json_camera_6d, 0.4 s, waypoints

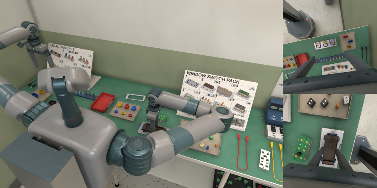R 78 206 1247, 3 76 64, -36 61 -70, 53. L -607 -162 1295, 3 77 64, -91 -25 34, 128. Base. Camera 992, -3 -77 -64
{"right": {"position": [0.078, 0.206, 1.247], "rotation": [0.931, 0.215, -0.296, -0.364, 0.609, -0.705], "gripper": 0.053}, "left": {"position": [-0.607, -0.162, 1.295], "rotation": [-0.422, 0.590, -0.689, -0.906, -0.251, 0.340], "gripper": 0.128}, "base": [0.000, 0.000, 0.000]}

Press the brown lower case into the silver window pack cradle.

{"right": {"position": [0.078, 0.211, 1.251], "rotation": [0.936, 0.205, -0.285, -0.350, 0.608, -0.712], "gripper": 0.044}, "left": {"position": [-0.607, -0.162, 1.295], "rotation": [-0.422, 0.590, -0.688, -0.906, -0.252, 0.339], "gripper": 0.128}, "base": [0.000, 0.000, 0.000]}
